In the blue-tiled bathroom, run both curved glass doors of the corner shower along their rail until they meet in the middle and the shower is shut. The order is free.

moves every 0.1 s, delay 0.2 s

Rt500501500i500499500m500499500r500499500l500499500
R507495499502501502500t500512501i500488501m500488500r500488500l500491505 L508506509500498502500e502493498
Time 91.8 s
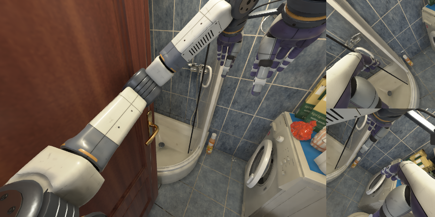C536 R556531317500600500550500586096t515488623i521606624m504606625r487607622l472604602e604504241 L559540362500600500450500414096t515512623i521394624m504394625r487393622l472396602e485547335 E531536

R517487498504501505500t500511501i500487501l500492504 L520515524500495504500e508482494
R531479496506502508500t500515501i500487501m500488500r500489500 L531525527499494504500e516486490
R542475493506502508500t500513500i500488500m500488500r500489500l501490504 L537533519498496501500e523501489
R547474492506502508500t500513500i500488500m500488500r500488500l500487502 L538539509498499499500e524511491
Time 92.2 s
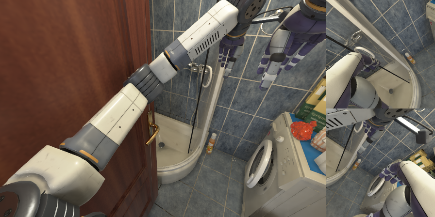C536 R561528317495600504551499586081t515498624i521594625m504596625r488596622l472596607e608505239 L564544368496600499454498411096t515512623i521394624m504394625r487393622l472396602e487543334 E531536

R546476493506502508500t500505500i500490500m500488500r500488500 L536541502497500497500
R542478496506502508500t500505500i500496500m500495500r500495500l500497500 L533541495496501495500
R541481497506503507500t500499500m500500499r500496500l500499499 L531542490496502494500
R541483499507503507500t500509499i500496499m500499499 L529541485495502493500
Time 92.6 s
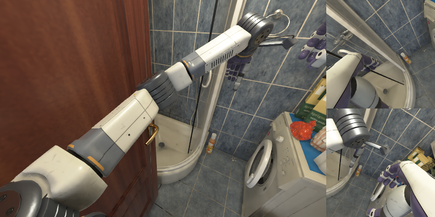C536 R580517314483598513554498584056t515510624i521581626m504582625r488582622l473582609e617509228 L579561371498600494455494411096t515512623i521394624m504394625r487393622l472396602e496546330 E531536

R541485500507502508500t500503500i500499500m500498500l500498500 L528541481495502492500
R539487501506502508500t500508499i500495499m500497500 L526540477495502491500
R537490502506503508500t500499500i500501500 L523540473494502490500
R536492504507503507500m500499500 L520540470493502489500
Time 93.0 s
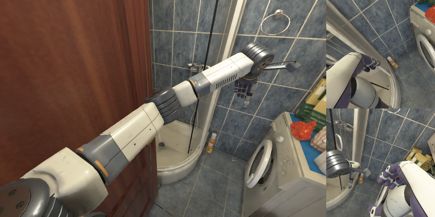C536 R597510314472593523557497582049t515516624i521578625m504580625r488580622l473582609e623515222 L593579364508599487452493413096t515512623i521394624m504394625r487393622l472396602e501558328 E531536

R535495505506502507500 L518539469493501489500e493536498
R534496507506502508500 L516538466493501489500
R534499509507502508500 L514538464493500489500
R533502510507503508500 L512538463493500488500
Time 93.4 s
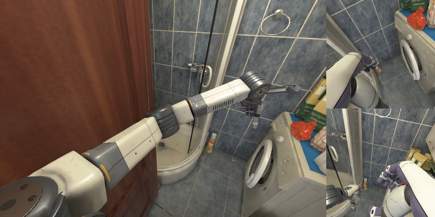C536 R612506316463587532561496580049t515515624i521579625m504579625r488580622l472582609e626519219 L602595350523595478449493415096t515512623i521394624m504394625r487393622l472396602e500573327 E531536

R531504510506503508500 L509536462493499488500
R529506512506503508500 L505536460492498488500
R528509513507502507500 L503535459492498488500
R528512515507502507500e504511502 L501535459492497488500
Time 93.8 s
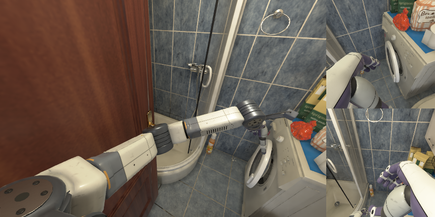C536 R626506321454578542564497577049t515515624i521579625m504579625r488580622l472582609e629524219 L607611333540586469448493415096t515512623i521394624m504394625r487393622l472396602e496591323 E531536

R528514516507503508500 L499535458492496487500e482541479
R526516517506503508500 L496534458492496487500
R524519519506502508500 L493534458492495488500
R523521521506502508500 L490534458491494488500
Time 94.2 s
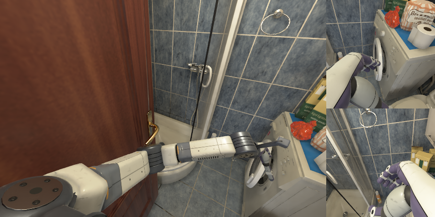C536 R638511328447568551567497574049t515515624i521579625m504579625r488580622l472582609e630529221 L608625315556573462451493413096t515512623i521394624m504394625r487393622l472396602e489609315 E531536

R523524521507503508500 L488535458491493488500
R522526522507503507500 L485534459491492488500e472538451
R520528523506503507500 L482535458490491488500e470535444
R517526523506503508500 L481532465489490488500e471530440
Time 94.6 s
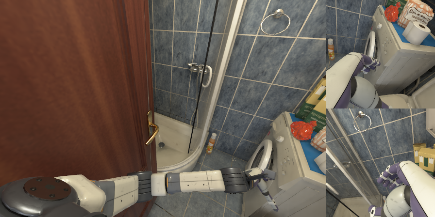C536 R648521337441556558569498572049t515515624i521579625m504579625r488580622l472582609e631536225 L604640297572557460458489410096t515512623i521394624m504394625r487393622l472396602e479627299 E531536

R514521520507503508500 L482525476489488490500e476522441
R509513513505502506500 L488516488492490493500
L495507494
hold
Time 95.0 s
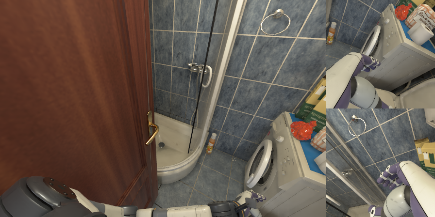C536 R654530347438544565572500569049t515515624i521579625m504579625r488580622l472582609e630544232 L597651284586538465470481406096t515512623i521394624m504394625r487393622l472396602e468640275 E531536

hold
hold
hold
R500500500
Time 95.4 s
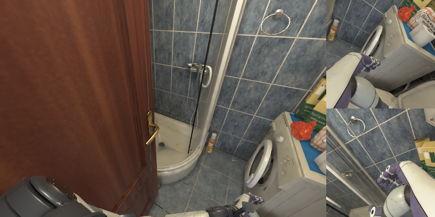C536 R655531348438543565572500569049t515515624i521579625m504579625r488580622l472582609e630545233 L597652284587536466472480406096t515512623i521394624m504394625r487393622l472396602e466641269 E531536

Le501501493
Le502501489
hold
hold
hold
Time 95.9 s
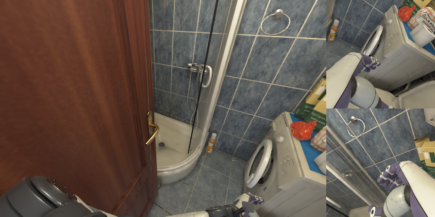C536 R655531348438543565572500569049t515515624i521579625m504579625r488580622l472582609e630545233 L597652284587536466472480406096t515512623i521394624m504394625r487393622l472396602e466641267 E531536

B500500501
B500500506
B500500515
B500500526
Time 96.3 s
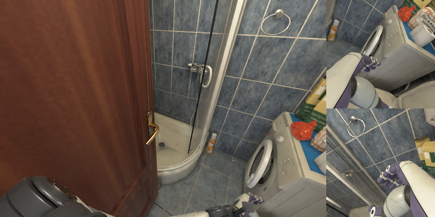C536 R655531348438543565572500569049t515515624i521579625m504579625r488580622l472582609e630545233 L597652284587536466472480406096t515512623i521394624m504394625r487393622l472396602e467641267 E531536

L500500501 B500500537
B500500547
B500500555
B500500561
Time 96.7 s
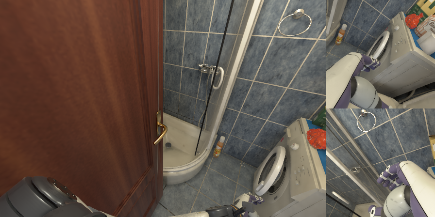C536 R655531348438543565572500569049t515515624i521579625m504579625r488580622l472582609e630545231 L597652284587536466472480406096t515512623i521394624m504394625r487393622l472396602e467641267 E531536

B500500567
B500500573
B500500578
B500500579
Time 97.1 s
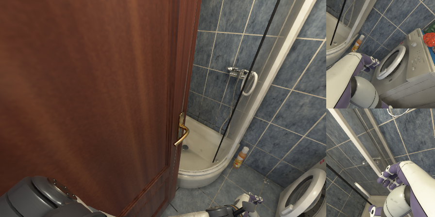C536 R655531348437543565572500569049t515515624i521579625m504579625r488580622l472582609e630545229 L597652284587536466472480406096t515512623i521394624m504394625r487393622l472396602e468641268 E531536

B500500580
B500500580
B500500578
B500500574
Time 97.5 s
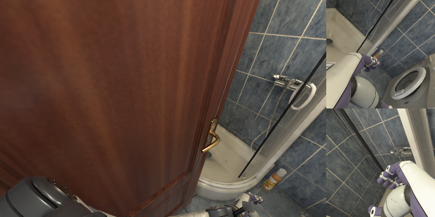C536 R655531348437543565572500569049t515515624i521579625m504579625r488580622l472582609e631545229 L597652284587536466472480406096t515512623i521394624m504394625r487393622l472396602e468641267 E531536

B500500569
B500500563
B500500557
B500500547
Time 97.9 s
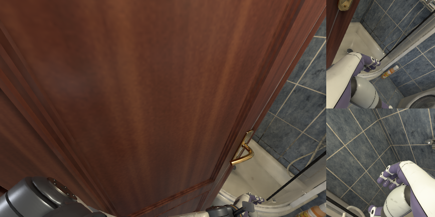C536 R655531348437543565572500569049t515515624i521579625m504579625r488580622l472582609e631545230 L597652284587536466472480406096t515512623i521394624m504394625r487393622l472396602e468641267 E531536

B500500538
B500500529
B500500518
B500500508
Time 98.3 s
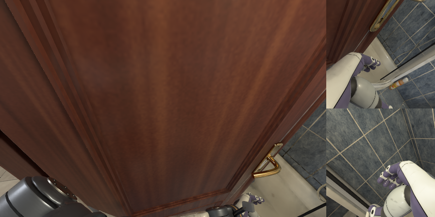C536 R655531348438543565572500569049t515515624i521579625m504579625r488580622l472582609e630545231 L597652284587536466472480406096t515512623i521394624m504394625r487393622l472396602e467641267 E531536

hold
hold
hold
hold
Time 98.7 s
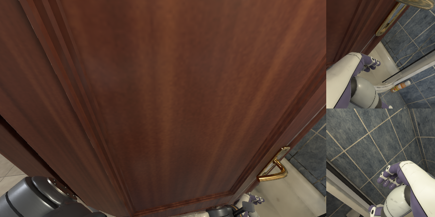C536 R655531348438543565572500569049t515515624i521579625m504579625r488580622l472582609e630545233 L597652284587536466472480406096t515512623i521394624m504394625r487393622l472396602e467641267 E531536

hold
E494499
E474496
E443490
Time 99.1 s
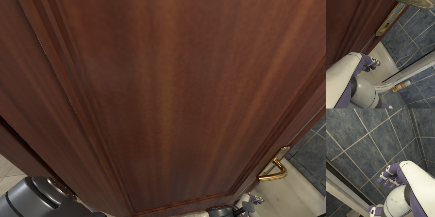C536 R655531348438543565572500569049t515515624i521579625m504579625r488580622l472582609e630545233 L597652284587536466472480406096t515512623i521394624m504394625r487393622l472396602e467641266 E531536

E409484
E381479
E365477
E361476
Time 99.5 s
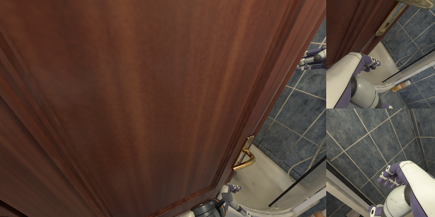C533 R618532383423543547552500585049t515515624i521579625m504579625r488580622l472582609e623546265 L578653306593536490497480402096t515512623i521394624m504394625r487393622l472396602e457642256 E516533

E371478
E393482
E427488
hold
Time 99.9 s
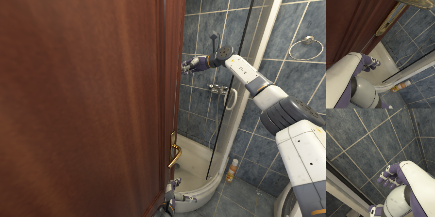C528 R511535420410543497497500600049t515515624i521579625m504579625r488580622l472582609e580549325 L520656334583536542551480416096t515512623i521394624m504394625r487393622l472396602e446645225 E482528

hold
hold
hold
hold
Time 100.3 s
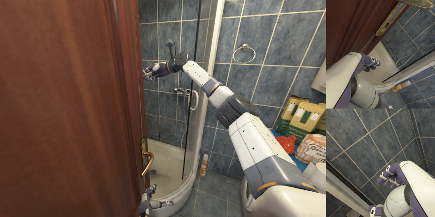C526 R474536418412543480478500598049t515515624i521579625m504579625r488580622l472582609e560550338 L499657335574536557566480428096t515512623i521394624m504394625r487393622l472396602e447646215 E472526

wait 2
R493510499t500505500i500495500m500496500r500495500l500496500
R484519498
R471524496m500496500r500495500l500496500
R463522495t500504500i500497500m500496500r500496500l500496500
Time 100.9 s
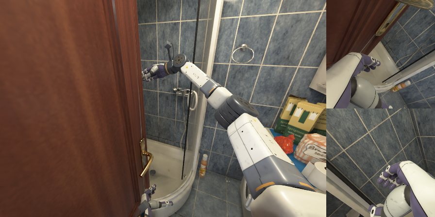C526 R471538417412543480478500598045t515517624i521576625m504577625r488578622l472580609e559551338 L499657336573536557566480428096t515512623i521394624m504394625r487393622l472396602e447646215 E471526

R463515494t500506499i500497500m500499500
R470506495t500502500i500498500m500498500
R479501496t500507499i500496500m500498500
R487500498t500498500i500501500m500501500
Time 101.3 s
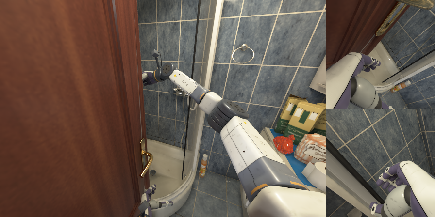C526 R457546415412543480478500597035t515523624i521572625m504573625r488573622l472575609e554555339 L499657335573536557566480428096t515512623i521394624m504394625r487393622l472396602e447646215 E471526

R493500499t500506499i500496499m500498500
Rt500496501i500502500m500500501
Rm500499500
Rt500501501i500498501m500495500r500495500l500496500
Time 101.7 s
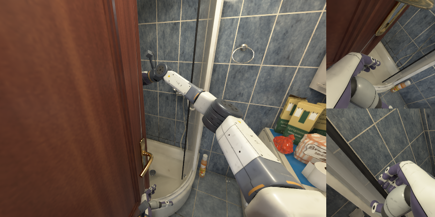C526 R452546414412543480478500598031t515526623i521570625m504572625r488573622l472575609e549554339 L499657335573536557566480428096t515512623i521394624m504394625r487393622l472396602e447646215 E471526

hold
Ri500496500m500495500r500495500l500495500
Rt500504500i500494500m500495500r500495500l500495500
Rt500504500m500495500r500495500l500495500
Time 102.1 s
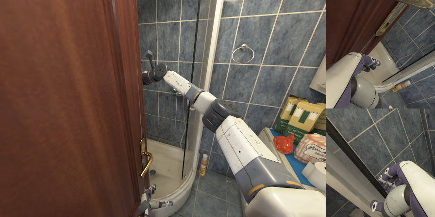C526 R452546414412543480478500598027t515526624i521568626m504568625r488568622l472571609e549554339 L499657335573536557566480428096t515512623i521394624m504394625r487393622l472396602e447646215 E471526

Ri500495500m500495500r500495500l500495500
Rt500504500i500494500m500495500r500494500l500494500
Rt500504500i500494500m500495500r500495500l500494500
Ri500494500m500495500r500494500l500494500
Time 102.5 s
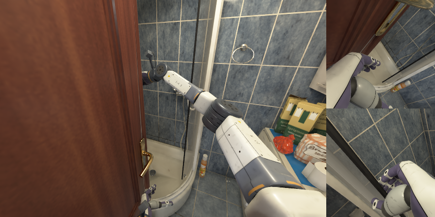C526 R452546414412543480478500598018t516530624i521563626m504562625r488563622l472565609e549554339 L499657335573536557566480428096t515512623i521394624m504394625r487393622l472396602e447646215 E471526

Rt499504500i500494500m500495500r500494500l500494500
Rt499504500i500499500m500495500r500494500l501494500
Rt500504500m500495500r500494500l501494500
Rt500505500i500500499m500500499
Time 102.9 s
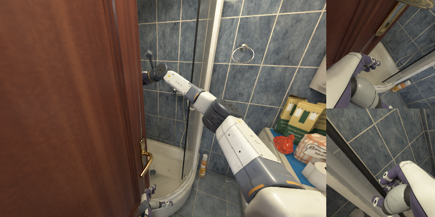C526 R452546414412543480478500598008t515534624i521557626m504556626r488555622l472558610e549554339 L499657335573536557566480428096t515512623i521394624m504394625r487393622l472396602e447646215 E471526

Rt500505500m500501499r500499499
R501500499t500503500
R507500499t501510496i500492498m500494499r501496498l500498500
R515500500t503521491i499486495m500490497
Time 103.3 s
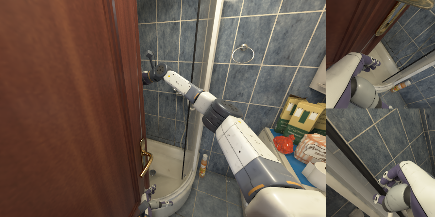C526 R452546414412543480478500598004t515538625i521558626m504556625r487553622l473553609e549554339 L499657335573536557566480428096t515512623i521394624m504394625r487393622l472396602e447646215 E471526

R525499500t504529485i498480492m501487495r501494497
R536499500r501493497
R547499502t502528486m501487494l500499500
R553499503m500487493
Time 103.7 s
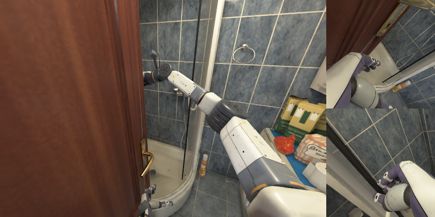C526 R458546414412543480477500597000t517541624i518556625m504556626r487554622l473551610e555555339 L500657335574536557566480428096t515512623i521394624m504394625r487393622l472396602e448646214 E471526

R553499504
R550499505t502528485
R548499506
R547499507
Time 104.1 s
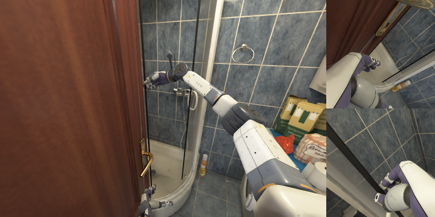C526 R477546416412543480478500597000t516541624i516555625m503555626r487554622l473550610e566557337 L499657335573536557566480428096t515512623i521394624m504394625r487393622l472396602e447646215 E471526

R544499507
R539499507
R530499506t502528486m502488494
R522499505
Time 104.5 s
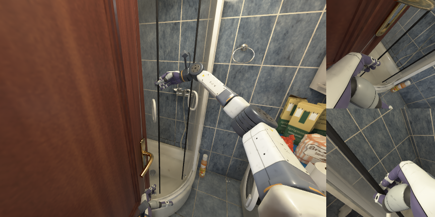C526 R493546418412543480477500597000t515540624i516554625m503555626r487554623l473550610e575559335 L499657335573536557566480428096t515512623i521394624m504394625r487393622l472396602e447646215 E471526

R515500503
R511499502
R508499502
hold
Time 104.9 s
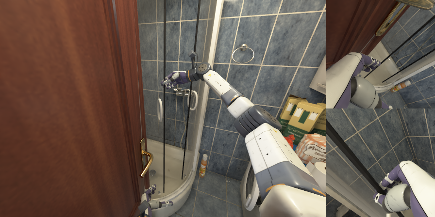C526 R501546420412543480477500597000t515540624i516554625m504555626r487555623l473550610e577559335 L499657335573536557566480428096t515512623i521394624m504394625r487393622l472396602e447646215 E471526

Rt501529486i503483492
hold
Rt500522490i503486494m500491495r501494497
Rt500508498i501496499m500497499r500498499
Rt500499500i499501500m500501500r500501500l500501500
Rt500497500i498503500m500503500r500503500l500504500
Rt500495499i499505499m501505499r500504500l500505500
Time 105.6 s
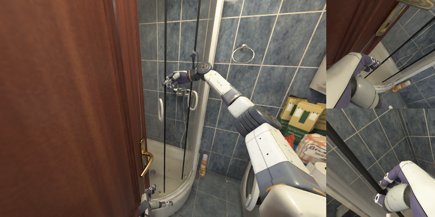C526 R501546420412543479477500597001t515539624i518555625m504555627r487555623l473550610e577559335 L499657335573536557566480428096t515512623i521394624m504394625r487393622l472396602e447646215 E471526

R502500500t500488500i500511500m500512499r500514499l500516500
Ri502510500m500510499r500511499l500513500
Rt500493501i503507501r500507499l500509500
Rl500506500
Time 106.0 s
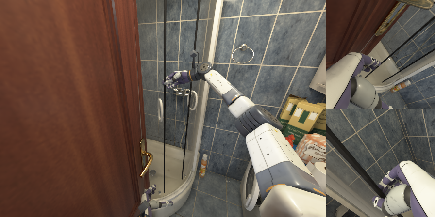C526 R502546420412543480478500598017t515531624i516562625m504564626r487564622l472560610e577558335 L499657335573536557566480428096t515512623i521394624m504394625r487393622l472396602e447646215 E471526

Ri503501500
R502500500t500495500i502505500m500504500r500504500l500508500
R507501501t500488500i501513500m500512500r500511500l500513500
R514502503t500488500
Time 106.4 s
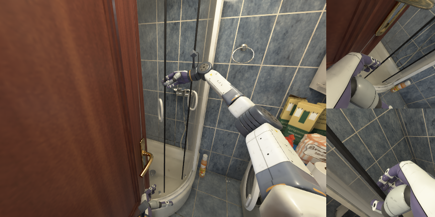C526 R502546420412543480478500598026t515527625i520567625m504568625r487568622l472569610e577558335 L499657335573536557566480428096t515512623i521394624m504394625r487393622l472396602e447646215 E471526

R521503504i500508500r500508500l500508499
R525504504500501500500
R531508500500508500500e531505485
R537512494500515500500
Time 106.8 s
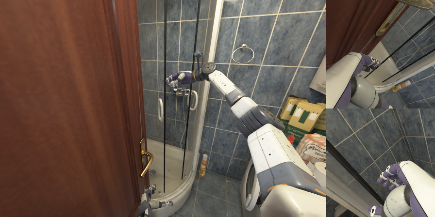C526 R509547421412543480478500598049t515515625i521579625m504579625r487579622l472581609e578559334 L499657335573536557566480428096t515512623i521394624m504394625r487393622l472396602e447646215 E471526

R543516493500518500500
R545517497500519500500
R545518503500519500500
R543518506500519500500
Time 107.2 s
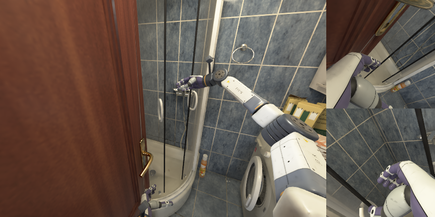C526 R525553421410543500500500600050t515514625i521579625m504579625r487580622l472582609e595561326 L499657336573536557566480428096t515512623i521394624m504394625r487393622l472396602e447646215 E471526

R542519509500518500500
R543519510500519500500
R543519513500519500500
R540519515500518500500
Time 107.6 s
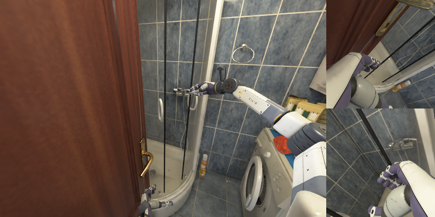C526 R542560424412543522525500597050t515514625i521579625m504579625r487580622l472582609e608563315 L499657335573536557566480428096t515512623i521394624m504394625r487393622l472396602e447646215 E471526

R537521520500519500500
R533521523500519500500
R522518525500519500500
R511514523500518500500
